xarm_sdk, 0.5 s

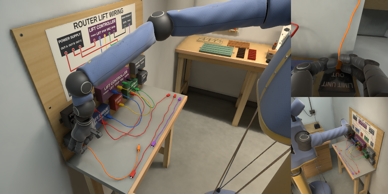R 825 286 91, 27 -2 -96, 4 100 0, 5, tips 0 -17 160, 15 7 162, -15 14 162. Base. Camera 332 683 768, 33 -74 -58, -91 -41 0
arm.set_servo_cartesian([825.4, 286.3, 91.4, -179.8, 15.4, 177.6])
arm.set_gripper_position(26)
arm.move_thumb(0.0, -16.7, 160.2)
arm.move_index(15.2, 7.2, 162.2)
arm.move_middle(-15.2, 13.5, 161.9)
base.move(0.0, 0.0, 0.0)

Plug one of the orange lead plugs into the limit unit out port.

arm.set_servo_cartesian([825.1, 285.6, 90.0, -179.7, 15.4, 177.5])
arm.set_gripper_position(152)
arm.move_thumb(0.0, -25.1, 159.6)
arm.move_index(15.2, 25.0, 160.0)
arm.move_middle(-15.2, 23.2, 159.7)
base.move(0.2, 0.0, 0.0)
